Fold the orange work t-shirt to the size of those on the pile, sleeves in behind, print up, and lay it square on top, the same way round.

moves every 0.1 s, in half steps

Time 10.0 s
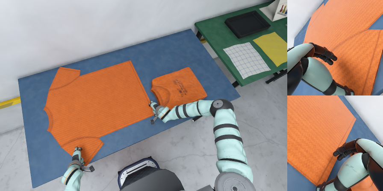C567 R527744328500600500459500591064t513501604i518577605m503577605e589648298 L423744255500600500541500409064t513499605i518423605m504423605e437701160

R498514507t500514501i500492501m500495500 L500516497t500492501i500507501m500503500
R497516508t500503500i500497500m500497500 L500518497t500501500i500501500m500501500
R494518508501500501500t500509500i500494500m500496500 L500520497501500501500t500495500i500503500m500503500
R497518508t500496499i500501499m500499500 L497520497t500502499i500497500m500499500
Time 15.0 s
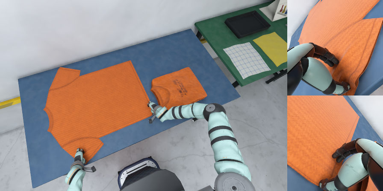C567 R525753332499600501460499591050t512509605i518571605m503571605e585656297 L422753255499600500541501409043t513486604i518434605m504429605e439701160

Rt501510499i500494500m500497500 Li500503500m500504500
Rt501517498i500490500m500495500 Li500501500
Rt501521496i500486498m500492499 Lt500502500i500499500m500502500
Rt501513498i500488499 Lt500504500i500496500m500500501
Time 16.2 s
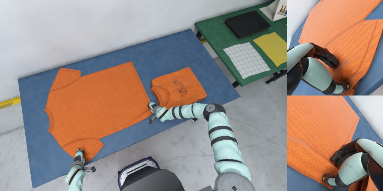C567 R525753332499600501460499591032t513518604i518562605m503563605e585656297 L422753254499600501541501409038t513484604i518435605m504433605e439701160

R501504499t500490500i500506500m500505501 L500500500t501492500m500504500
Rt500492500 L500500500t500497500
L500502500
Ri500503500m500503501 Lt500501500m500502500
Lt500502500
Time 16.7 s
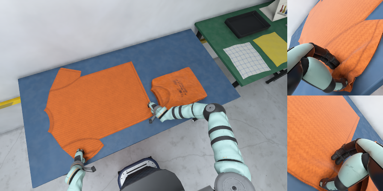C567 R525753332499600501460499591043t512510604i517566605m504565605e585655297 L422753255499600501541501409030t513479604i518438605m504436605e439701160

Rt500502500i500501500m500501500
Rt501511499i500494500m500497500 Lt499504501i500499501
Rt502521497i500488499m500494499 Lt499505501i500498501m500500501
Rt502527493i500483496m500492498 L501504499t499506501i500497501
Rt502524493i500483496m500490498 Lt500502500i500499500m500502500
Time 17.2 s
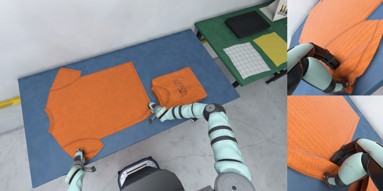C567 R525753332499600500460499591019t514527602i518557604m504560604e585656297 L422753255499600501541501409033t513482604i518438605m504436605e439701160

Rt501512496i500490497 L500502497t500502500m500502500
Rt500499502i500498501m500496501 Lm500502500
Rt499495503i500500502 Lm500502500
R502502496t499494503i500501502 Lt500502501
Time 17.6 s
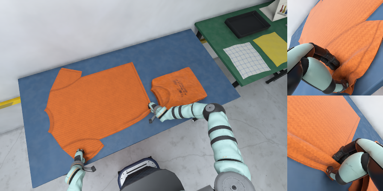C567 R525753332499600500460499591005t514534601i518550603m504553603e585656297 L422753255499600501541501409033t513483604i518438605m504437605e439701160

Rm500499501
Rt499496501
Rt499497501i500502501 Li500500501
Rt499497501i500503501m500500501 Lt500499500
Rt499495501i500505501m500503501 Lt501492499i500504500m500503500
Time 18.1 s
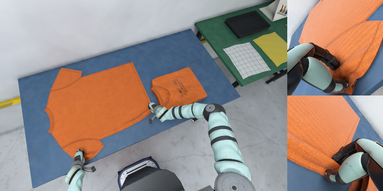C567 R525753332499600501460499591010t513529603i517550604m504552604e585656297 L422753255500600500541501409032t513483605i518438606m504438605e439701160

Rt500492501i500508501m500506501 Lt501485497i500509498m500505499
Rt500492501i500508501m500506501 Lt501484496i500510497m500506498
R501504499t500492501i500508501m500506501 Lt500491498i500507498m500505499
Rt500493501i500507501m500505501 Lt500499500i500501500m500502500
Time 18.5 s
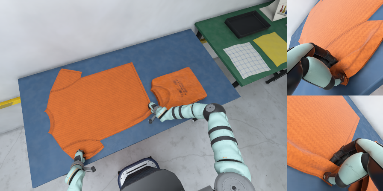C567 R525753332499600500460499591021t513523604i517556604m504557604e585656297 L422753254499600500541501409011t514468602i518447603m504444604e439701160

Rt500493501i501507501m500505501 Lt500504502i500498501m500500501
L501502499t500505502
R501504499t500495501i501505501m500504501 Lt499505501i500498501m500500501
R501504499t500498501i500504501
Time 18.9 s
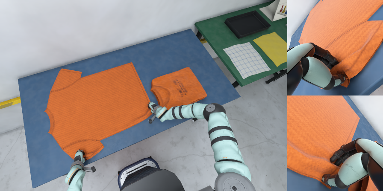C567 R525753332499600500460499591029t513519604i518560605m504560605e585655297 L422753254499600501541501409015t513472603i518446604m504443604e439701160

Rt500505499i500499500m500499500 Lt500504501
R501504499t501511498i499495499m500497500 Lt500503501i500498501
Rt501514497i499492498m500496499 Lt500503501
Rt501510498i500494499
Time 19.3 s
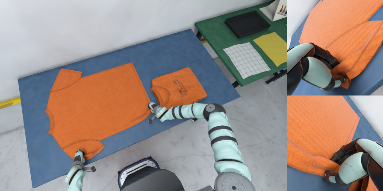C567 R525753332499600500460499591015t513529603i517555604m504557604e585656297 L422753255499600501541501409016t513473603i517446605m504444604e439701160

Rt501512496i500492498m500495499 Lt500503501
Rt500507498 Lt500504501i500497501m500499501
Rt500504499i500496500m500497500 L501502499t500505501
R501502499t500499501i500499501m500499501
R501504499t499497501i500501501 Lt500505501m500498501
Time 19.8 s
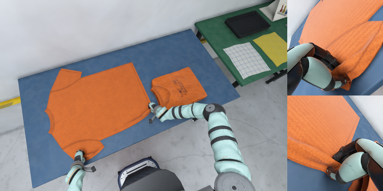C567 R525753332499600500460499591005t514534601i517550603m504553603e585656297 L422753255499600501541501409019t513476604i517445605m504444605e439701160

Rt499496502i500502501 Li500497501
Rt499496502i500503501m500501501 Lt500504500i501496500
Rt499496501 Lt500504500
Rt500496501i500503501 L500502500t500498500i500501500m500501500
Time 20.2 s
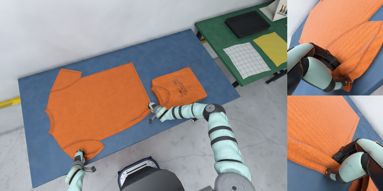C567 R525753332499600501460499591008t513531603i517550604m504553604e585656297 L422753255499600501541501409023t513479604i518443605m504443605e439701160

Rt499495501m500501501 Lt501492499i500506499m500502499
Rt499494502i500504502 Lt501486497i499510498m500504499
R503504497m500502502 Lt502482494i499512496m500506498
Rt500497501 Lt502482493i499512496m500507498
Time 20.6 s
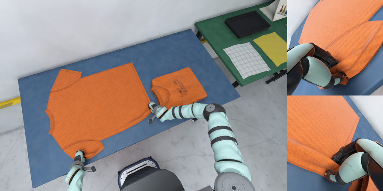C567 R526753332499600500460499591012t513528604i517551604m504553604e585656297 L422753255499600500541501409003t514466601i517452603m504448604e439702160

Rt501504499i500499500m500499500 L501500499t501488495
R501504499t501511497i500495498m500497499 L501500499t501491497i500507498
Rt501512496i500495498 L501502499t501493498i500506499m500502500
Rt501508498 Lt500495498i500505499
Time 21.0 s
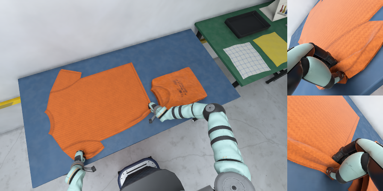C567 R525753332499600500460499591003t514534602i517549603m504551604e585656297 L422753255499600500541501409002t514466602i517452604m504450603e439702160

Rt500504499i500498500 Lt500498500i500503500m500500501
R502504496t500502500i500499501m500500501 Lt500500501i500501500
Rt500501500 Lt500501501i500500501m500499501
Rt499500500i500500501 L501502499t500502501
Rt500499500i500501500 Li501499501
Rt500504499i500498499m500498500 Lt499500500i501501500
hold
Rt501511496i500494498m500496499 L501502499t500495499i500503499m500502500
Rt502519492i500488496m500494498 Lt501488496i499507497m500504499
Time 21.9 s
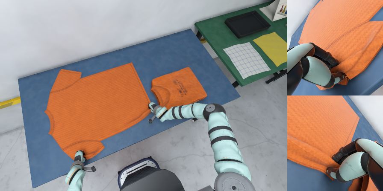C567 R525753332499600501460499591002t513534603i517548604m504550604e585656297 L422753255499600501541501409003t513467603i518453604m504450604e439702160

R503504497t502519491 Lt502485494i499510496m500505498
Rm500494498 Lm500505498
Rt502522489i498486494m500492497 Lt503479490i499514494m500506498
Rt502523488i498485493 Lt503478489i499516493m500506498
Lt503477488m500506497
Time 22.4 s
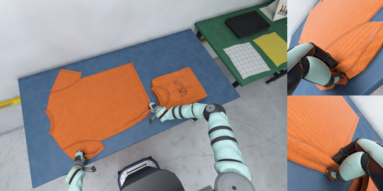C567 R525753332499600500460499591002t513534603i517547604m503549604e585656297 L422753255499600501541501409000t513466603i517453604m503454604e439702160

Rt503524488m501492497 Li500517492m501506497
Lt503476488m501506497
hold
Ri500484493 Li499517492
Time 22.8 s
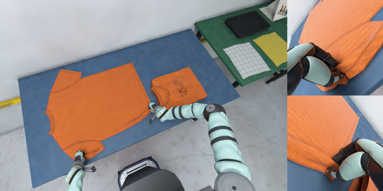C567 R526753332499600500460499591001t513535603i517548604m504549604e585656297 L422753255499600501541501409000t512465603i517453604m504454603e439702160

Lm500506497
hold
L499502499
R501504499
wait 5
R503500494 L500496494
R506496489 L502490490
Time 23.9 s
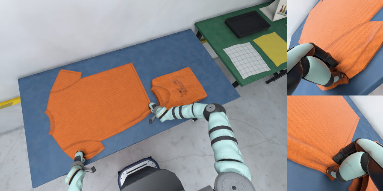C567 R526753331499600500459500591001t513535603i516548604m504549604e585656297 L422753254500600500541501409000t512465603i517453605m504454603e439701160

R507490487499498499500 L505486487
R509486486m500491497 L508482485
R510486482 L508482482499500499500
R512488478 L508484479
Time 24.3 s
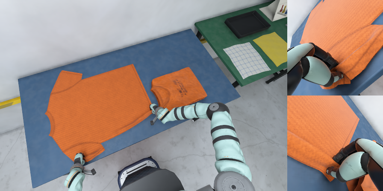C567 R528751328500600500459500591001t513534603i516548604m503548605e588654297 L424749251500600500541500409000t512465603i517453605m504454603e439701157

R511490473t504525487m500491496 L509486475i500518492
R514492471 L512488472
R516494468 L515488466
R517494465i500483493 L518490464m500507497
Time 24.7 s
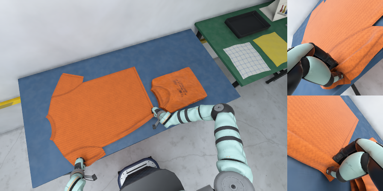C567 R531749322500600500459500591001t513534603i516548604m502548605e593654296 L426747244500600500541500409000t511465603i516453605m504455603e441700151

R518494461e517496498 L518492461t505476487
R518494461i499483492 L518492461i501518491
R518496461t502526487 L517492462
R517496462 L515492464
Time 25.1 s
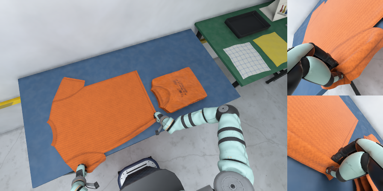C567 R535749313500600500459500591000t513535603i517547605m502547604e598653294 L430746236500600500541500409000t512465603i516453605m503455603e444698142

R517496465 L515494464
R517496465i500482492 L515494464
R516496468m502492496 L515496466
R515496469 L515496469
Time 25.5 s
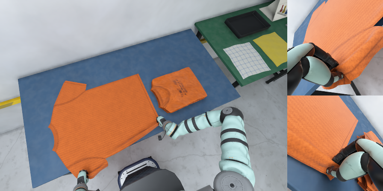C567 R538748306500600500459500591000t513535604i515548605m503547604e603655292 L433745229500600500541500409000t512465603i516453605m503455603e447695135

R512496472t504526486e507500496 L512496472
R512496475m500491496 L511496473
R509498478 L509496478
R508498482 L508496482
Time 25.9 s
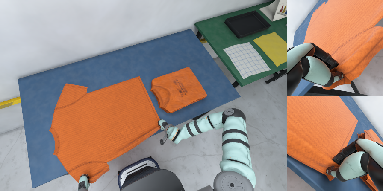C567 R540748301500600500459500591000t513535604i515548605m503547604e605655291 L436744224500600500541500409000t512465603i516453605m503455603e450693130

R505498490 L505498487
R502498496
hold
hold
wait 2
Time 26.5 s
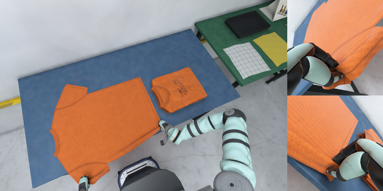C567 R541748300500600500459500591000t513535604i515548605m503547604e605655291 L436745223500600499541499409000t512465603i516453605m503455603e450692128

hold
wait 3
R500494500499500499500 L500486503
R500490503497500497500 L497474506499500499500
R500488503494500497500 L495468510497500497500
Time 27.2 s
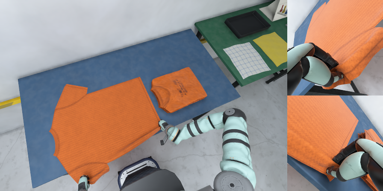C567 R541747300501600499459502591000t513535604i515548605m503547604e605654291 L436742223501600499541499409000t512465603i516453605m503455603e450692129

R497486503493502498500 L495466513496500498500
R498486504493502498500 L494466514496500498500
R497486506493500496500 L492464515496500498500
R497486506493500496500 L492462518496500498500
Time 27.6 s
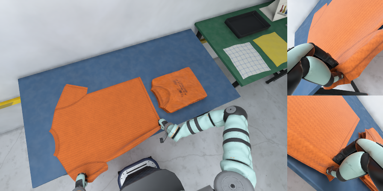C567 R540745301503600493459507591000t513535604i515548605m503547604e604651293 L435735226502600496541495409000t512465603i516453605m503455603e446694133

R498484507492500497500 L491462522494500497500
R497484508490500495500 L489462524494500497500
R495484510490500495500 L488462528493500498500
R495484510489500494500 L485462534492500497500
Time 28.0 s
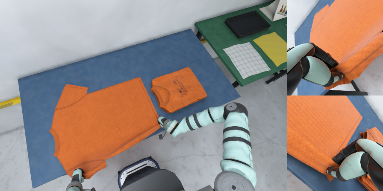C567 R539742303506599486460515590000t513535604i515547605m503547604e602646295 L432727232504600491541491409000t512465603i516453605m503455603e442697143

R495484513489500494500 L483462538492500497500
R494484514487500495500 L482464542492500497500
R494484514486500494500e477470513 L482468545492500497500
R492486515486500494500e470472515 L480472546493500496500
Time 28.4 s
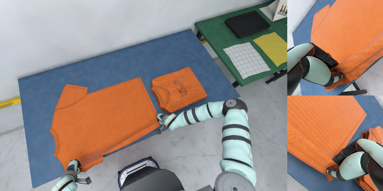C567 R538739306511597477460526588000t513535604i515547605m503546604e598641297 L428720241507599485540483410000t512465603i516453605m503455603e435700158

R492488515486500494500 L480476546493500496500
R492490515485500492500 L479480548492500497500
R492490518485500492500 L479482550492500497500
R492492518487500493500 L479486550492500497500
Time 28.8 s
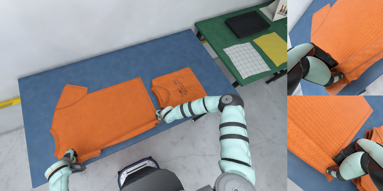C567 R537738309516593466462538584000t513535604i515547605m503546604e592636300 L423716252510597478539476411000t512465603i516454605m503455603e429698174

R494494517487502493500 L479490550492500497500
R494498517486502494500 L479496548494500497500
R492500515486500494500e472498505 L480504546494500497500
R494502514487500495500e469502505 L482512545493500498500
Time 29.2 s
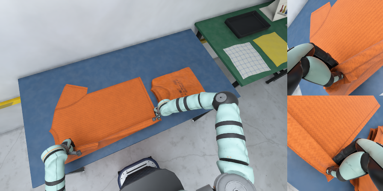C567 R535738313520588456465548580000t513535604i515547605m503546604e586635301 L419716264513595472539469413000t512465603i516454605m503455603e425695187

R494504514489500494500 L480516543496500498500
R495506513489500494500 L482520542496500498500
R495506510489500494500 L483524541496500498500
R495508510490500495500 L483528538496500498500
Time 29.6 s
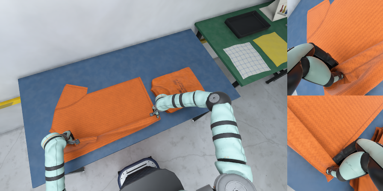C567 R534739316524582448467557575000t513535604i515547605m503546604e581637301 L414721273515593467538464415000t512465603i516454605m503455603e424692197

R495510510490500495500 L482532536496500498500
R497510508490500495500 L483534535497500500500
R497510506492500497500 L486536532497500500500
R498510504494500497500 L488536528
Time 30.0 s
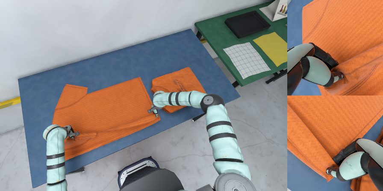C567 R533742318526577442469564570000t513535604i515547605m503546604e577643301 L411729282516592463537460416000t512465603i516454605m503455603e425688206

R498510504494500497500 L489536524500500500500
R500508503493500498500 L491534520499500499500
R499506501494500497500 L492532518
R499506501496500498500 L494532517
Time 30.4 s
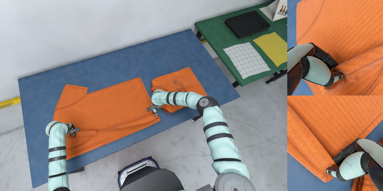C567 R532744319528573438471568567000t513535604i515547605m503546604e574647300 L408737287518591462537458417000t512465603i516454605m503455603e426685212

R499508501496500498500 L494530514499500501500
R501506501496500498500 L493526513
R500504500497500497500 L495524510
R501504499497500497500 L497522508500500500500
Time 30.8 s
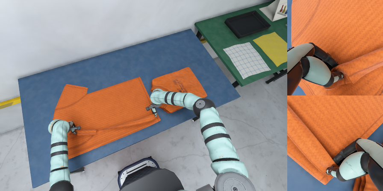C567 R532746320529571436472571565000t513535604i515547605m503546604e572650299 L407744290518590461537457418000t512465603i516454605m503455603e427682218

R501504499 L497518506
L499510501
R500498497500500500500
hold
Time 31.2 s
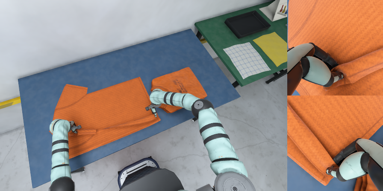C567 R532747320529570435472572564000t513535604i515547605m503546604e571652299 L406747291518590460537457418000t512465603i516454605m503455603e428680221

hold
hold
R501496499
hold
L503496497
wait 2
R500496500506500503500 L501496499503500500500i500518492
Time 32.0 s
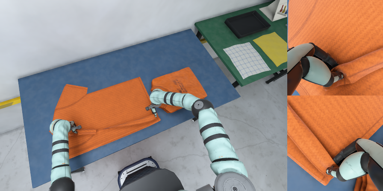C567 R532747320529570435472571564000t513535604i515547605m503546604e571652299 L406747291518590461537457418000t512465603i516454605m503455603e428680221

R499496501511500506500t503520491i501486494m501495497 L500496500506500503500t503482492i500513495m501503499
R499496501515500508500t501504498i502497499m500502500 L499496501507500504500t502497499i501502499m501497501
R500496503517500506500t500496500i502501500m500503501 L500496503507500502500t501505501i501497500m500495501
R500496503515500508500t500488501i502508500m500509501 L499498501507500502500t501512501i501491500m500490501
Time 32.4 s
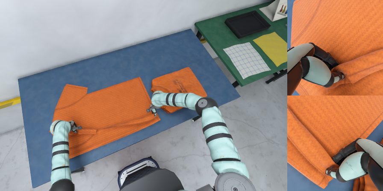C567 R531747321525579444468562572004t513532604i517548605m503549605e574648300 L406747293516592465538462415004t513468604i518452605m504451604e428682219

R500496503515500508500t499492501i502504500m500504501e504484504 L499498501507500504500t500508501i501495500m500495501
R499496501514500506500t500490500i501508500m500507500 L500498503507500504500t500510501i500492501m500493501
R499496501514500506500t500497500i500503500m500502500 L498496504507500502500t500503500i500497500m500498500
R500498503515500508500t500494500i500507500m500507500 L499496501507500502500t500507500i500493500m500493500
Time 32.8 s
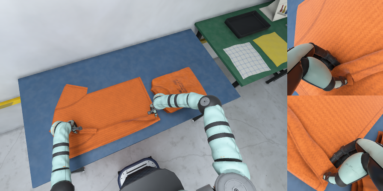C567 R531748323521586453465551579020t513523604i518555605m503555605e576645301 L405748294514594470538467414020t513477605i518444605m503445605e428683218

R500498500515500508500t500498500i500502500m500502500 L499498501508500503500t500501500i500499500m500498500
R500496500517500506500t500494500i500506500m500507500 L499498501507500504500t500506500i500494500m500494500
R499496501515500508500t500498500i500502500m500502500 L500496503506500503500t500502500i500498500m500498500
R499498501515500508500t500493500i500507500m500507500 L500496503507500502500t500507500i500493500m500493500
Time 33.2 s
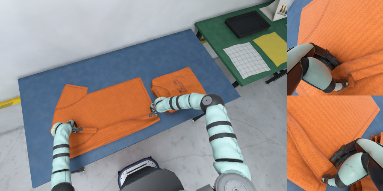C567 R530748324516592464463539584030t512518604i518560605m503561605e577642301 L405748295511596475539472412030t513482604i518439605m503439605e428684216

R500498500515500508500t500498500i500502500m500502500e501496501 L500498503508500503500t500502500i500498500m500498500
R500498500514500506500t500493500i500506500m500506500 L499498501507500504500t500507500i500494500m500494500
R500498500514498506500 L499498501506500503500
R500496500 L500496500504500502500m500496500
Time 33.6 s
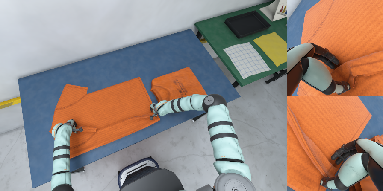C567 R530748325512596474460529587042t512512604i518566605m503567605e580642301 L404748296509597480540478411042t512488605i518434605m503433605e427685214

hold
hold
L501498499
R500498497503502500500
R502498493510502505500 L505496490508500503500
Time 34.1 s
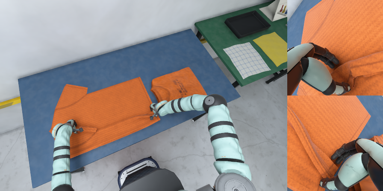C567 R530748325511596475461528588044t512511604i518567605m503567605e580642301 L404748296509598480540478411044t512489604i518433605m503432605e427685214

R502500490518500508500 L508496482515500508500
R503500489522500509500 L509498480518500508500
R503500492524500511500 L508498482518500508500
R502500493524500511500 L508498485520500509500
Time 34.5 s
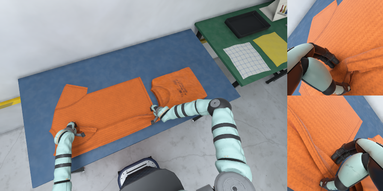C567 R530748324505599490460511591044t512511604i518567605m503567605e588648298 L406748293503600493541492409044t512489604i518433605m503432605e427691204

R502502493524500511500 L506498489520500509500
R502502493524500511500 L503498492521500508500
R502500496524500511500 L502500493521500508500
R501498499520500509500e513524488 L500500497515500508500
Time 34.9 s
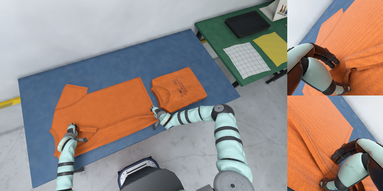C567 R530749324497600508460492591044t512511604i518567605m503567605e595656294 L406748292497600508541509409044t512489604i518433605m503432605e429695195

R499498501513500507500 L500498503511500506500
R494498505511500506500 L497500508510500505500
R494498511511500506500 L495500515511500503500
R494496514510500505500 L495498518511500503500
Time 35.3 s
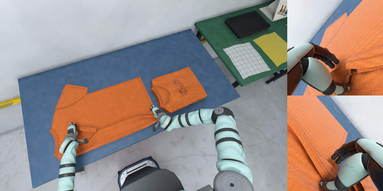C567 R529749326492598517461481590044t512511604i518567605m503567605e596659293 L405749295493598516540518410044t512489604i518433605m503432605e430696195

R494498514511500503500 L492498518511500506500
R494498514508500503500 L492498518511500506500
R494496517506500503500 L494496520510500505500
R491496520 L491496522508500503500
